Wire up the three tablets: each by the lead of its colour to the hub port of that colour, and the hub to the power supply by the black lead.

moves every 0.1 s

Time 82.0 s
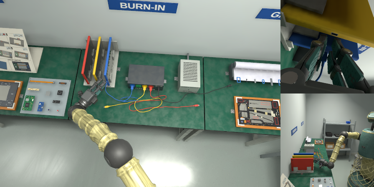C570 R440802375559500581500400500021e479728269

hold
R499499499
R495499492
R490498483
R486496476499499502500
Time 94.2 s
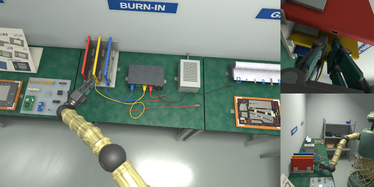C570 R424802376559500581500400500011e472740265

hold
hold
R501500505
R501500506500498500500
R501500507
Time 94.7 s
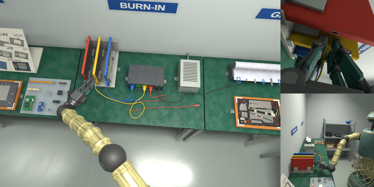C570 R424802376558500581500400500011e472741265

R501500508500497500500
R501500509
R501500508
R501500506
R501500504500499500500
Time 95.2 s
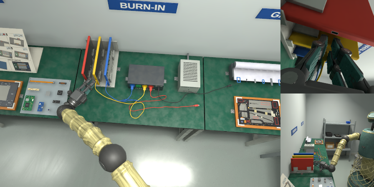C570 R424802376558500581500400500011e472741265

R500500502500500500500
R500500500500500500500
R500500499500500500500
hold
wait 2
R500500499500501500511
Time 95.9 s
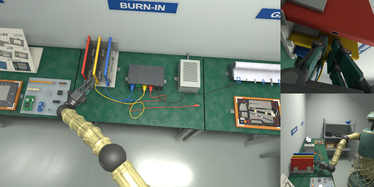C570 R424802376559500581500400500011e472741265

R500500500
R500500500500500500500
R499499499
R495498492
R490496484500501501500
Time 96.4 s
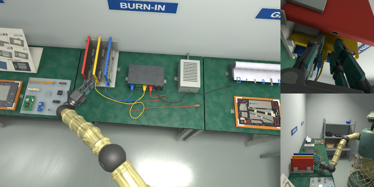C570 R424802375559500581500400500022e471740265

R490489478502502502500
R493483475504503504500
R503475478507506507500
R514471482510509509512
R526470488512511510500
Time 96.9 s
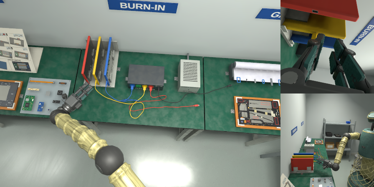C570 R423792363565499576509401490026e471730262

R533473491512511511500
R538477493512511511500
R542481494512511511500
R545485495512511510500e523476507
R548489495512511510500e523477507
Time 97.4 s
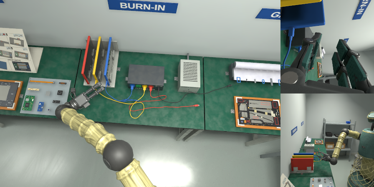C570 R444781360579498562525409466035e481716266

R550493495512511511500e519476503
R551496495512511511500e513475498
R552499495511511511500e512476497
R553501495511510511500e510477496
R554503494512511511500e516480500
